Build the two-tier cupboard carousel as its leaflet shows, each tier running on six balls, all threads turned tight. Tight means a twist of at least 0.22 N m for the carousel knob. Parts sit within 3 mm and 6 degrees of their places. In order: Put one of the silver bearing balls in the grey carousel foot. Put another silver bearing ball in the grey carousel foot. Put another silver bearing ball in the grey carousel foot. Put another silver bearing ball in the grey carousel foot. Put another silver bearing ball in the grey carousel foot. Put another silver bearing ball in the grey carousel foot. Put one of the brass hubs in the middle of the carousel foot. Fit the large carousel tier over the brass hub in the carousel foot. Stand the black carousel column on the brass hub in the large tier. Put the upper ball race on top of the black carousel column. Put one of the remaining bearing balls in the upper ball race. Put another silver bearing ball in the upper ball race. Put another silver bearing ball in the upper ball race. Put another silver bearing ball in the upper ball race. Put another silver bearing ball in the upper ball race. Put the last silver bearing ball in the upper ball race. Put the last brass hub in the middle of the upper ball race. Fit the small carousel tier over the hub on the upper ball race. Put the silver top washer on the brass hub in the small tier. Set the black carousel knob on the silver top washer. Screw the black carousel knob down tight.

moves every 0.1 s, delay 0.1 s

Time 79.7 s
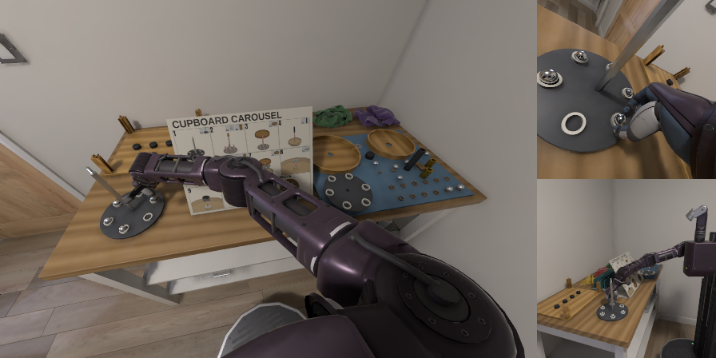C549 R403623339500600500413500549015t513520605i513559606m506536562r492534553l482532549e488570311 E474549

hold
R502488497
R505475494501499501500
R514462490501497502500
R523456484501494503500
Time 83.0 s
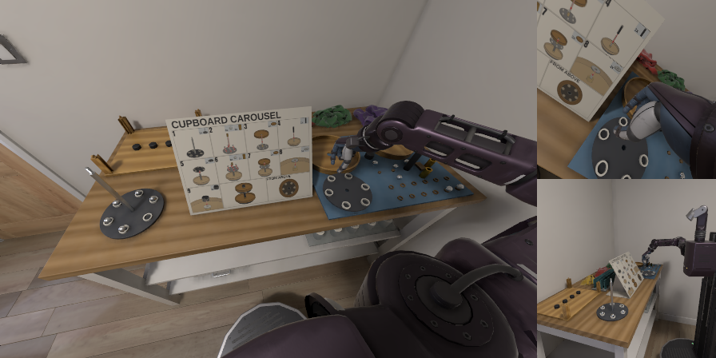C549 R554591345489599488483510598015t512520605i513559606m506537563r492534555l483532550e608547277 E474549

R559505501502517496500
R559505501503517496500
R559506501503517497500
R560506501502517497500e502499482
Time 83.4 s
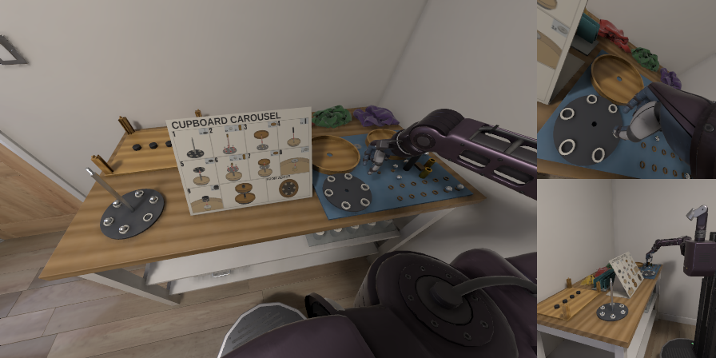C549 R578594346492599494507507600015t512520605i513559606m506537563r492534555l483532550e611544265 E474549

R559507502502518497500
R559508502502518497500
R558509502501518497500
R558509502501518497500
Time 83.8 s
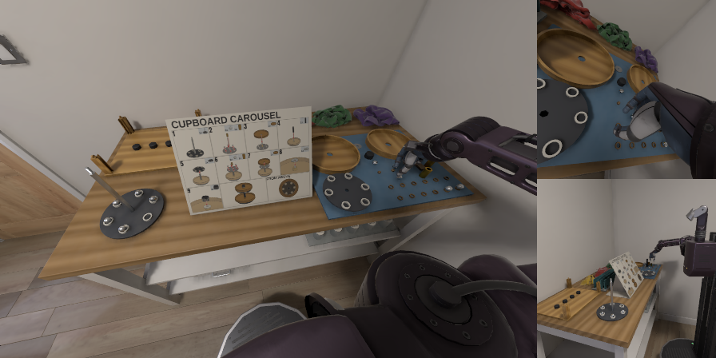C549 R606597347494600499534503594015t512520605i513559606m506537563r492534555l483532550e611543259 E474549

R558511502500519497500
R558511503500519498500e500508512
R557513503500519498500
R556514504500519498500
